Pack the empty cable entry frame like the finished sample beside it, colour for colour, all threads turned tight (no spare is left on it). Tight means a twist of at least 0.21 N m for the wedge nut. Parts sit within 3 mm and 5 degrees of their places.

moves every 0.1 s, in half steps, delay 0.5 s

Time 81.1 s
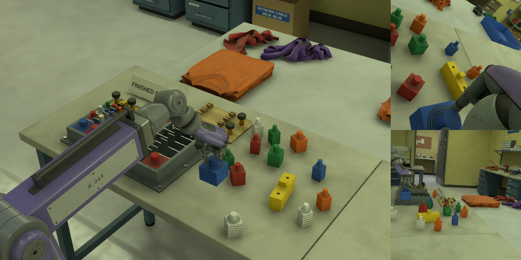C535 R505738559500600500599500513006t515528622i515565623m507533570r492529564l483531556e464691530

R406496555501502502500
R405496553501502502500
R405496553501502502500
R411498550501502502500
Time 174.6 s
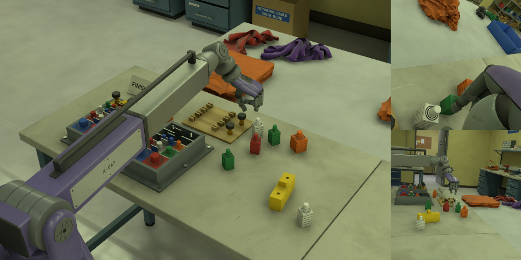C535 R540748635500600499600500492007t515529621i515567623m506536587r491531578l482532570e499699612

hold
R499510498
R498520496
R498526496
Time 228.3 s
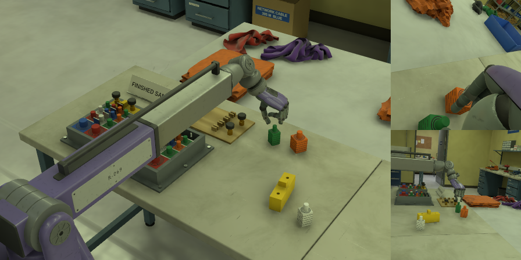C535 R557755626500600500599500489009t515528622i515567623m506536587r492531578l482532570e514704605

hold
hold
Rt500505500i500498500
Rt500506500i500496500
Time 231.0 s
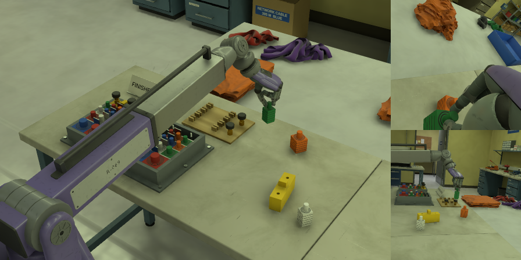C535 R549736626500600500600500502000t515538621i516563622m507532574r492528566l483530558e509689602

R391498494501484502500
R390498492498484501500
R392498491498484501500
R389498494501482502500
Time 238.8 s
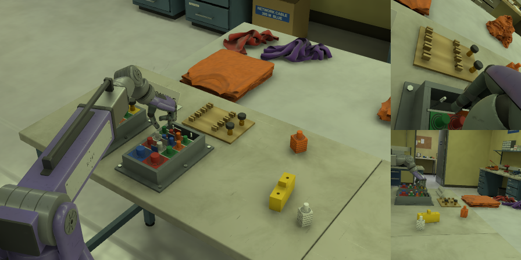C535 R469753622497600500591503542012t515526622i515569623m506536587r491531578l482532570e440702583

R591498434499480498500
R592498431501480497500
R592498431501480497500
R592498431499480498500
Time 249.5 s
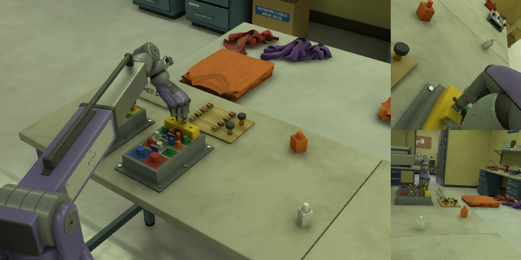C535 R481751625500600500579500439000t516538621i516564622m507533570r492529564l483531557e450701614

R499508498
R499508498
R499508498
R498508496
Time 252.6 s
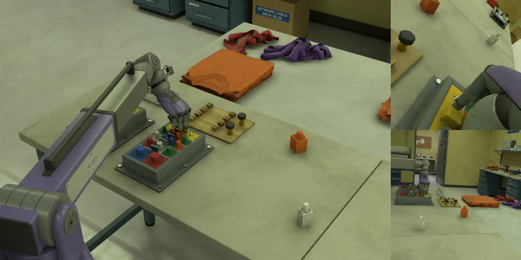C535 R481759625500600500579500439007t515528622i515567623m507534582r492530575l482531565e450708615

R526476506500464500500
R532488508500462500500
R534494508502460499500
R534496508502462499500
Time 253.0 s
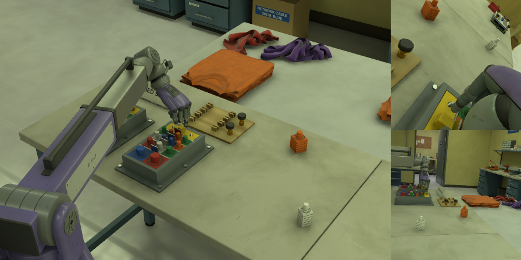C535 R482753625500600500582499443008t515528622i515567623m507536587r491531578l482532569e450704614

R535498507502462499500
R534498509502462499500
R534498508502460499500
R535498507500460500500
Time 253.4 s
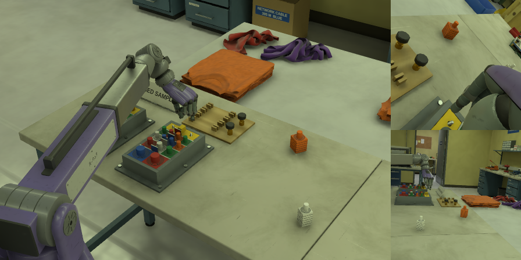C535 R487749627500600499594500466008t515528622i515567623m506536587r491531579l482532570e452699609

R535498507500462500500
R536498509502462499500
R534498508503462501500
R534498508503462501500
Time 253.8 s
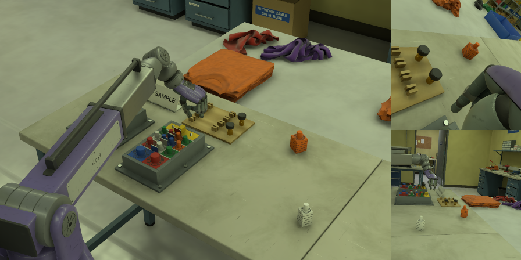C535 R494749629500600500600500493008t515528622i515567623m506536587r491531579l482532570e457699604

R534496508502462499500
R536498509502462499500
R534498509500460500500
R535498507500462500500
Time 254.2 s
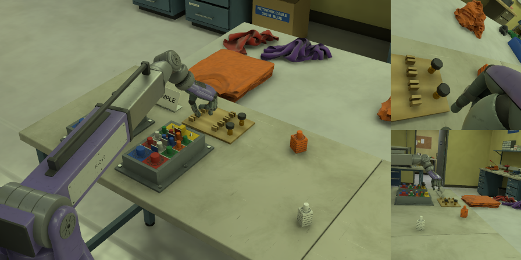C535 R502749631500600500598500521008t515528622i515567623m506536587r491531579l482532570e464699599

R534498508502462499500
R535500507503462501500
R534504508501462502500
R535516507500468500500
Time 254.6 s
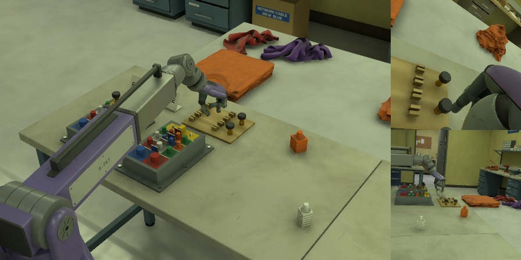C535 R509749633500600500589500546008t515528622i515567623m506536587r491531579l482532570e473699595

R534528508500474500500
R522536506
R512532502
R501520497502500499500
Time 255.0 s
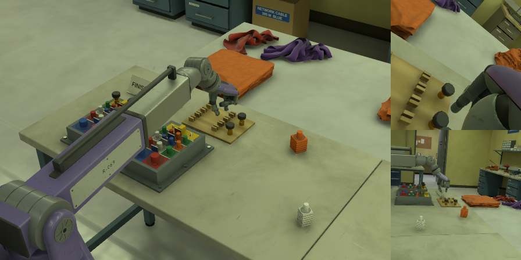C535 R516749635500600500573500569008t515528622i515567623m506536587r491531579l482532570e484699592

hold
R498498496
hold
hold
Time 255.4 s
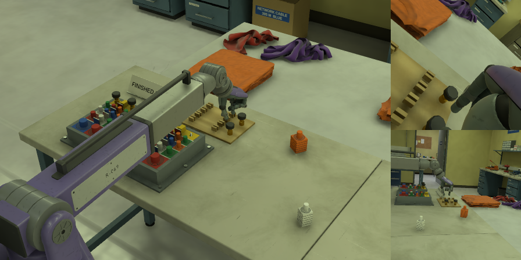C535 R522755637500600499562501579008t515528622i515567623m506536587r491531579l482532570e494704592

Rt500497499i500503500
Rt500494499i500506500
Rt500493500i500507500
hold
Ri500503500
hold
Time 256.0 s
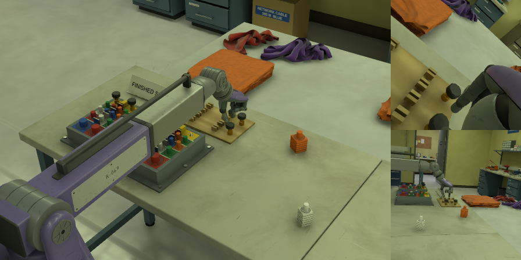C535 R522757637500600500562500579008t515528622i515567623m506536587r491531579l482532570e494707592

Rt500499500
hold
R499502498
R499512498
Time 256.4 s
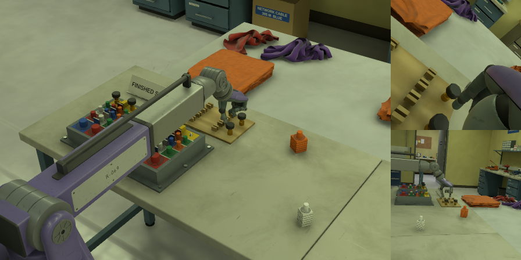C535 R522757637500600500562500579018t515522622i515573623m507536587r491531579l482532570e494707592

R499520498
R499526498
R498526496
R498524496500498500500
R499516498
hold
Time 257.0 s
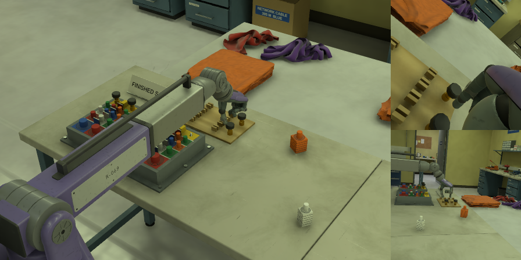C535 R522759637500600500562500579020t515521622i515574623m507536587r491531579l482532570e494708592

hold
R500498496
hold
hold
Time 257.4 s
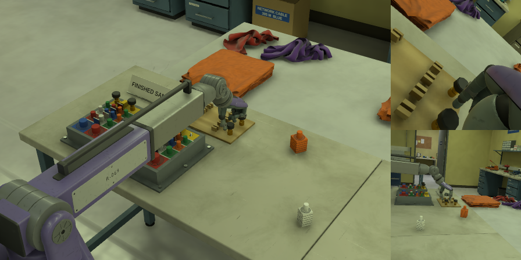C535 R522764637500600500561500579020t515521622i515574623m507536587r491531579l482532570e494712592

hold
Rt500504500i500498500
Rt500506500i500496500
hold
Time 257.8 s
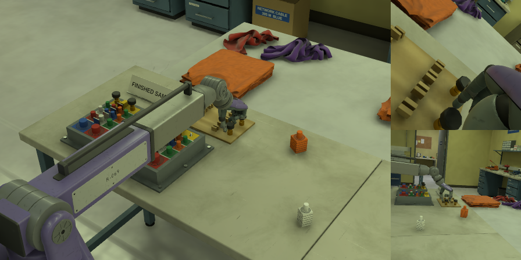C535 R522765637500600500561500579020t515521622i515574623m507536587r491531579l482532570e494713592

Rt500505500i500497500
Rt500504500i500496500
Rt500504500
Rt500501499i500499500
Rt501506498i501495499m500499498r501499497l500500499
Rt501508498i501492499m500498496r501499496l501499496
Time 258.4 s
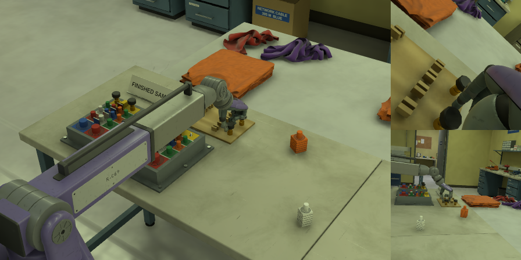C535 R522765637500600500561500579013t515525622i515571623m507536587r491531579l482532570e494714592

Rt501509498i501490499m500498496l502499496
Rm500498496r500499496l502500496
Rt500509498m500498496r500499496l501500496
R499488498t500510497m500498496r500499496l501499496
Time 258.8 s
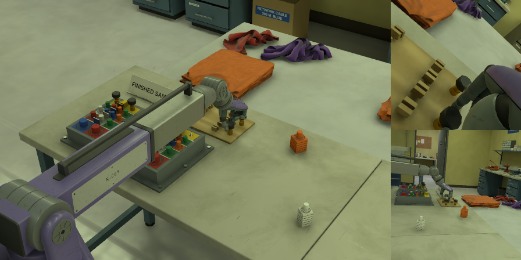C535 R522765637500600500561500579011t515528622i515570623m507536587r491531579l482532570e494713592

R499472498m500499496r500499496l501499496
R495448498m500499496r500499496l501500496
R487422495t501510497m500499496r500499496l500500497
R464412491m500499496r500499496l500500498
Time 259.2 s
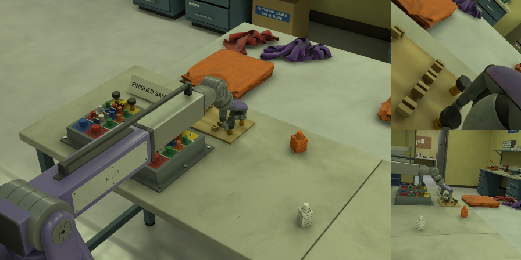C535 R522765637500600500561500579008t515528622i515568623m507534583r492530575l483531566e494713592

R434422487m500499496r500499496l500500498
R409450484
R395476481m500500497r500500497
R387490480
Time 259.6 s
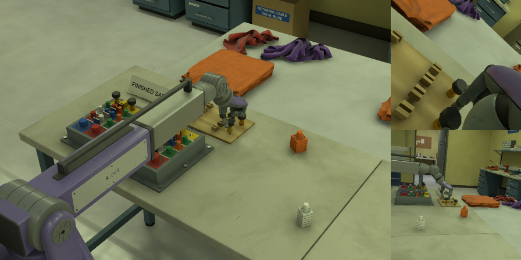C535 R522761637500600500561500579007t515528622i515568623m507533578r492529570l484530560e494709592

R385496479
R389498479m500501498r500501498
R396500481
R416506485500500500500
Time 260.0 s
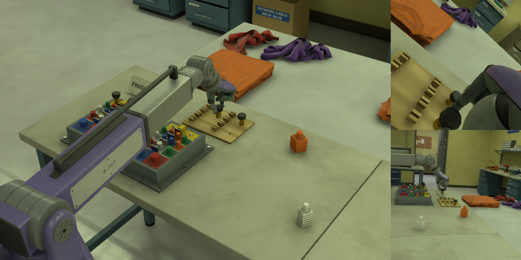C535 R510746635500600500561500579007t515528622i515568623m507532574r492528566l484531557e483697589

R446518490
R476520495
R492510497
hold
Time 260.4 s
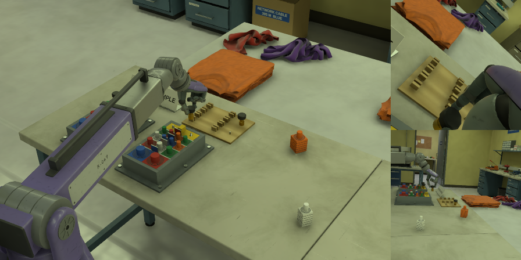C535 R487745632500600500561500579007t515528622i515568623m507532572r492528565l484531557e463696584

hold
hold
R502498499
R502500499
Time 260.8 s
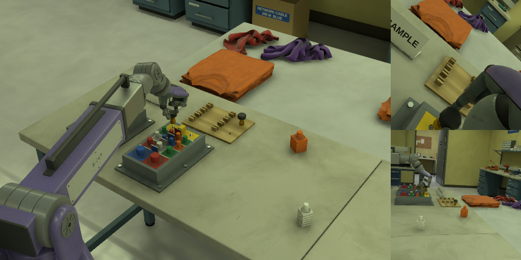C535 R475748630501600500561499579007t515528622i515568623m507533570r492529565l484531557e452699582

R502502499
R501506497
R501508497
R501510497
R501510497
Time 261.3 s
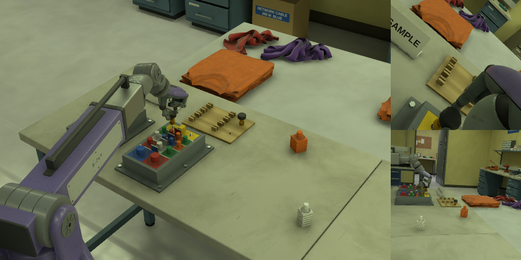C535 R474749630500600500561500579007t515528622i515568623m507533570r492529565l484531557e452699582

R501510497
R499506498t502510497m500500499r499500498
R499502498
R499498498
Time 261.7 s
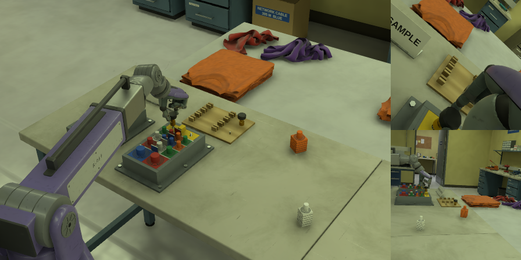C535 R475750630500600500561500579007t515528622i515568623m507533570r492529565l484531557e452701582

hold
hold
hold
hold
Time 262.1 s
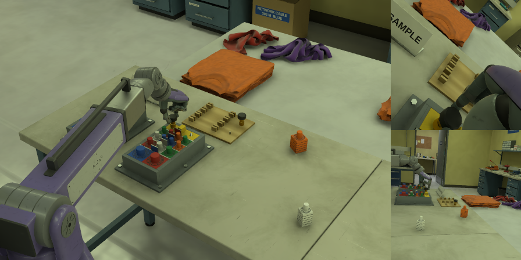C535 R475752630500600500561500579007t515528622i515568623m507533570r492529565l483531557e452702582

hold
Rt501505498i501494499m500500502r500500502l500500501
Rt500496500i500504500m500501503r500500503l500500503
Rt498495500i501505500m500501504r500501504l500500504
Rt493497500i507503501m500501504r500501504
Rt487502500i513498500m500500504r500501503l500500503
Rt484507500i515493500m500500503r500500503
Rt488509500i511492499m500501503l500501502
Rt496510500i503492499r500500502l500501502
Rt505511499i497490498
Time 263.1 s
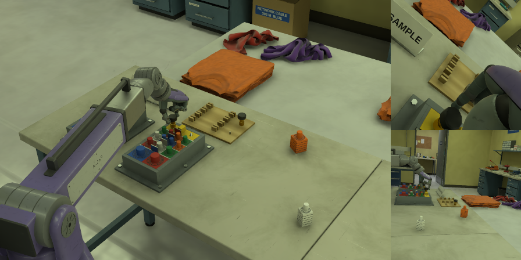C535 R475752630500600500561500579013t514524622i516571623m507534573r492529568l483531559e452702582

Rt509511499i494489498m500500501r500501502
Rt509507499i494492498m500500501l500500501
Rt509506499
Rt510505499i494493499m499500502l500500501
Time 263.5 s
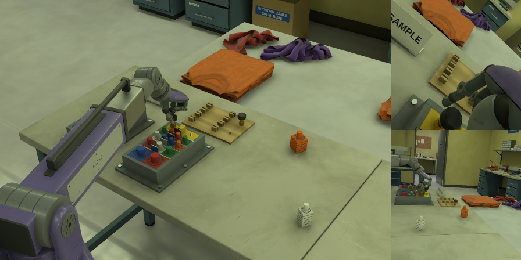C535 R475752630500600500561500579004t497531622i532565623m507534577r492529572l483531562e452702582

Rt511505498i494494498
Rt512506498i492494498
Rt513507497i492493498
Rt513508497i492492498
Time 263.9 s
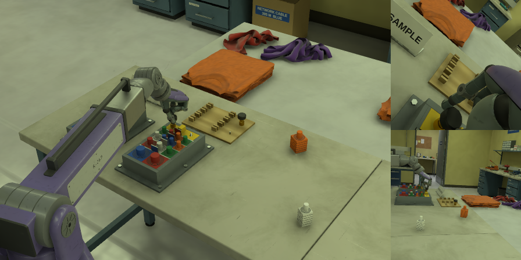C535 R475752630500600500561500579000t500535622i530561623m507535578r492530574l483531563e452702582

Rt512509497i494490498l500500501
Rr500500501
Rt505499500i498500500
Rt503496499i499504500
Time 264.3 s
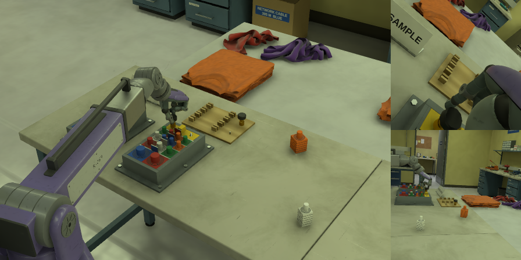C535 R475752630500600500561500579005t505531622i524566623m506535580r492530574l483531564e452702582

Rt502496499i499505500
Rt496497500i503503501
Rt488500500i510500501
Rt483505500i516495500
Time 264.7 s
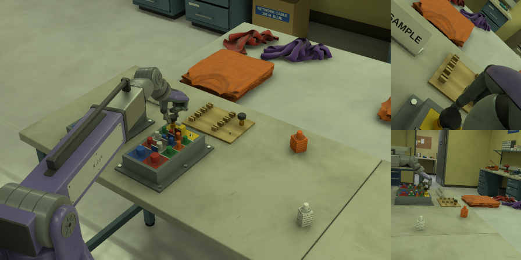C535 R475752630500600500561500579008t514528622i515568623m506535580r492530575l483531565e452702582

Rt484509500i515492499
Rt492510500i508491499
Rt501511499i499490498
Rt508511499i494489498
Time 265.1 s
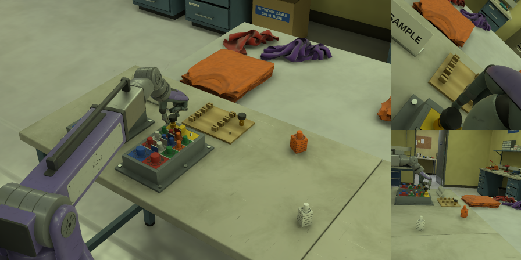C535 R475752630500600500561500579015t514524622i517572623m506535580r492530575l483531565e452702582

Rt510508499i494491498
hold
Rt509506499i494493498
Rt510505499i493493499
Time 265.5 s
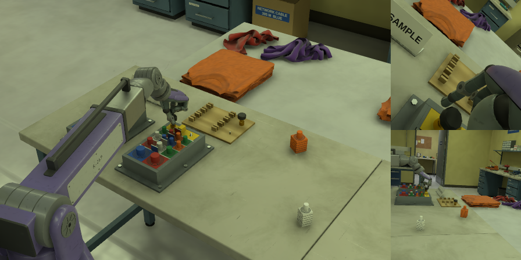C535 R475752630500600500561500579002t497532622i533563623m506535580r492530575l483531565e452702582

Rt512505498i492493498
Rt513506498i492493498
Rt513507497i493492498
Rt512509497i493491498
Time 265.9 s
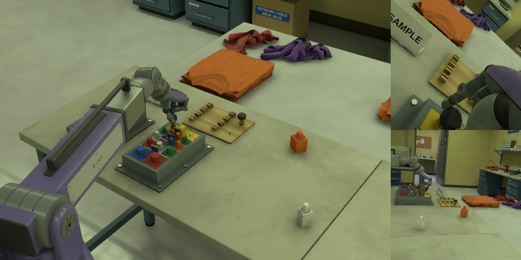C535 R475752630500600500561500579000t500535622i530562623m506535580r492530575l483531565e452702582

Rt510511496
Rt506500500i496501500
Rt504498499i498503500
Rt503496499i499505500
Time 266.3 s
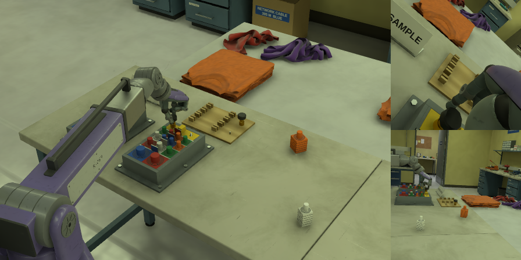C535 R475752630500600500561500579006t507529623i522566623m506535580r492530575l483531565e452702582

Rt499497499i501504500
Rt491499500i507501501
Rt484504500i514497500
Rt482508500i516493499
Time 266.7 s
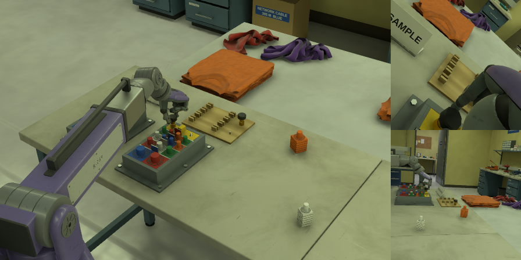C535 R475752630500600500561500579010t515527623i515568623m506535580r492530575l483531565e452702582

Rt488509500i511492499
Rt498510500i503491499
Rt506511499i496489498
Rt509511499i493489498
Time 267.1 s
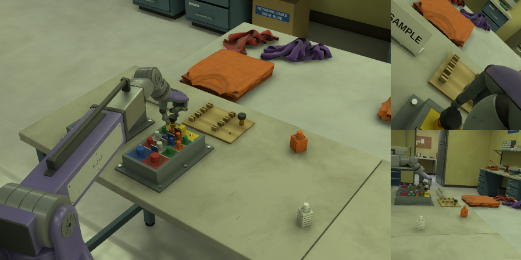C535 R475752630500600500561500579014t511524622i519572624m506535580r492530575l483531565e452702582

Rt509507499i494492498
Rt509506499i494493498
Rt510505499i494493499
Rt511506498i493494498
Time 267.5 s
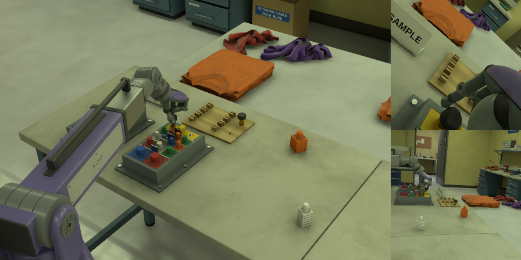C535 R475752630500600500561500579000t498534622i532562623m506535580r492530575l483531565e452702582

Rt513506497i493494498
Rt513507497i492493498
Rt513509497i493492498
Rt511510497i494491498
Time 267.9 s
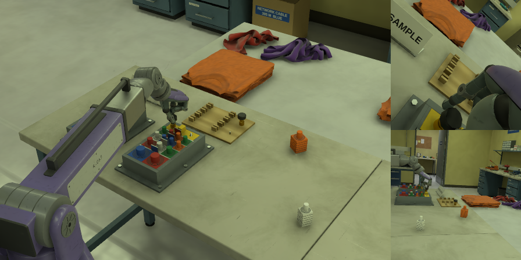C535 R475752630500600500561500579000t501534622i529562623m506535580r492530575l483531565e452702582

hold
Rt504499499i498501500
Rt502496499i499504500
Rt501496499i499505500
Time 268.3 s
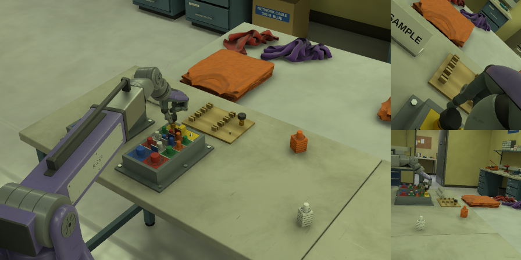C535 R475752630500600500561500579007t509529622i521567623m506535580r492530575l483531565e452702582

Rt495497500i505503501
Rt487501500i512499501
Rt482506500i516494500
Rt485509500i514492499
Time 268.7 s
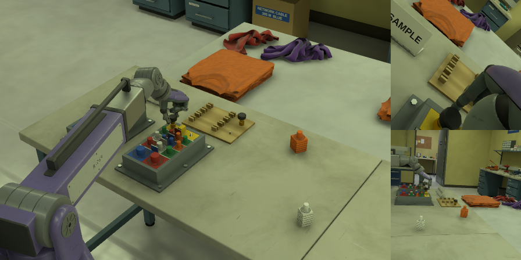C535 R475752630500600500561500579010t515527622i515568623m506535580r492530575l483531565e452702582

Rt494510500i506491499
Rt503511499i498490498
Rt508512499i493489498
Rt509507499
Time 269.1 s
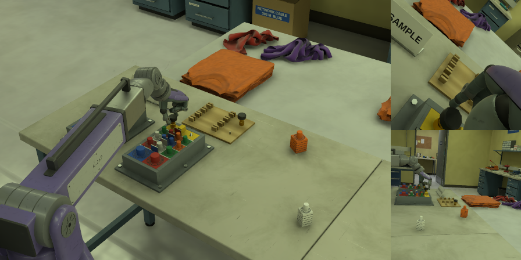C535 R475752630500600500561500579014t508524622i523571624m506535580r492530575l483531565e452702582

Rt509506499
Rt510505499i495493499
Rt511505498i494494498
Rt511506498i492494498
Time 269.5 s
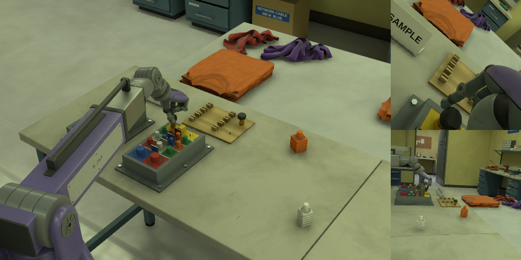C535 R475752630500600500561500579000t499535622i531561622m506535580r492530575l483531565e452702582

Rt513507498i492494498
Rt513508497i492492498
Rt512509497i493490498
Rt510510496
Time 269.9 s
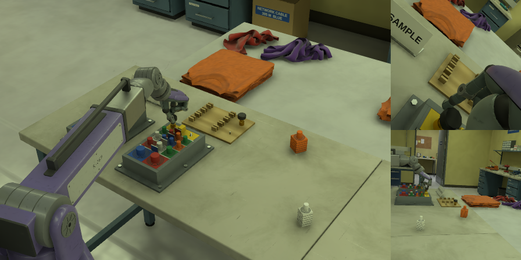C535 R475752630500600500561500579000t501533622i529562623m506535580r492530575l483531565e452702582

Rt505499500i497500500
Rt503497499i499503500
Rt502496499i499505500
Rt498497499i502504500
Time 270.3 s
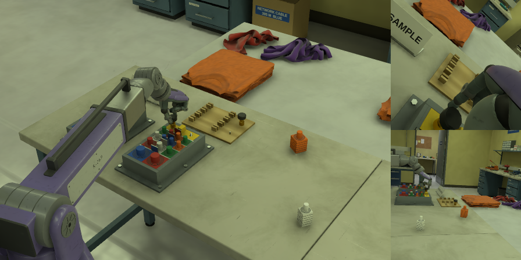C535 R475752630500600500561500579007t510529622i519568623m506535580r492530575l483531565e452702582

Rt490500500i509501501
Rt483505500i515496500
Rt483508500i516492499
Rt490509500i509491499
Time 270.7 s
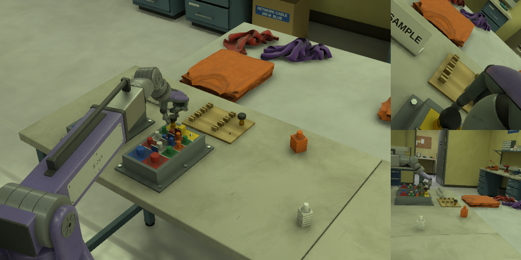C535 R475752630500600500561500579011t516526622i515570623m506535580r492530575l483531565e452702582

Rt499510500i501491499
Rt507511499i495489498
Rt509511499i494489498
Rt509506499i495492498
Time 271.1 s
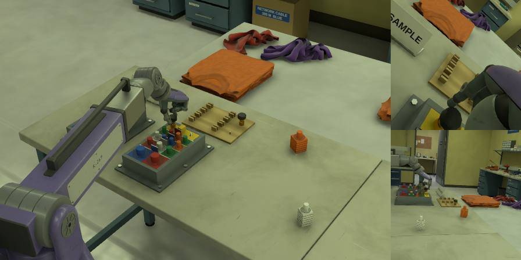C535 R475752630500600500561500579011t504526622i526569624m506535580r492530575l483531565e452702582

Rt509505499i494493498
Rt510505499i493494499
Rt511505498i492494498
Rt513506498i492494498
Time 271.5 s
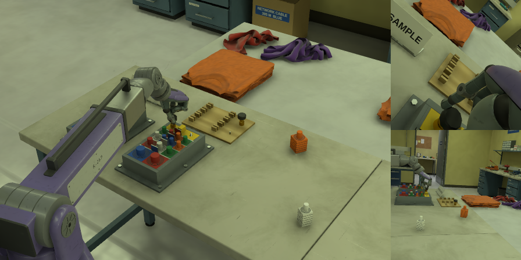C535 R475752630500600500561500579000t500535622i531561622m506535580r492530575l483531565e452702582

Rt513507497i492492498
Rt512509497i493491498
Rt511510497i495490498
hold
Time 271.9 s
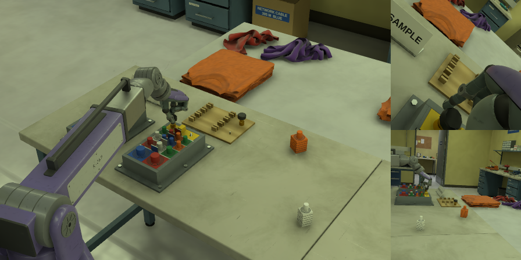C535 R475752630500600500561500579001t502532622i527563623m506535580r492530575l483531565e452702582

Rt504498499i498502500
Rt503495499i499505500
R499498498t500496499
Rt493498500i506502501
